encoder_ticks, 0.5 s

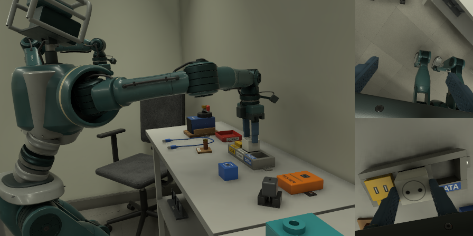R joints 103 58 -109 73 -82 85 -138, 524 -429 80, 0 -1 -100, -47 -88 1, 49. L joints -16 127 36 118 -51 86 -136, 347 273 243, 0 0 -100, 0 -100 0, 110. Torso joints 299. Base. Camera -327 -1000 364, 65 73 -20, 74 -67 -6
3225,2703,811,2881,1119,3017,481,49,1870,3494,2459,3391,1464,3028,497,110,299,0,0,2048

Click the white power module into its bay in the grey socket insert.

3195,2697,780,2875,1125,2959,478,38,1865,3499,2460,3387,1465,3027,496,110,299,0,0,2048
